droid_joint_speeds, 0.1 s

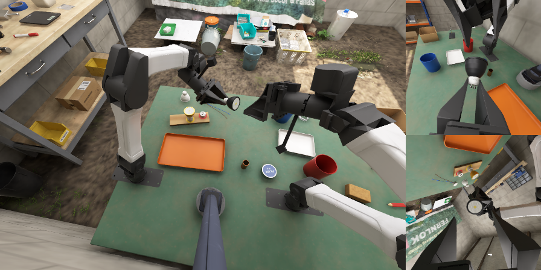R joints 28 -39 129 27 63 14, 263 -93 1034, 48 78 -40, -66 63 41, 75. L joints 23 23 89 70 25 78, 322 0 1002, -37 -82 -43, -87 47 -15, 20. Camera -93 11 1430, 51 9 -85, 17 -99 0

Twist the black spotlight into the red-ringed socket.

[0.04, 0.01, 0.00, -0.06, 0.03, 0.00, 0.00, 0.01, 0.00, 0.00, -0.02, -0.04, 0.10, 0.79]
